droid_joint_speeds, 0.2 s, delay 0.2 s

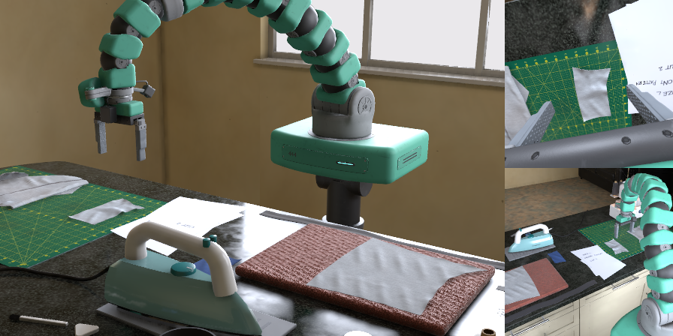R joints 13 16 11 15 -15 24 -27, 596 -283 135, 0 0 -100, -4 100 0, 110. Torso joints 392. Camera 1710 856 556, -79 -54 -28, -57 82 0

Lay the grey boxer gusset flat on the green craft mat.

done
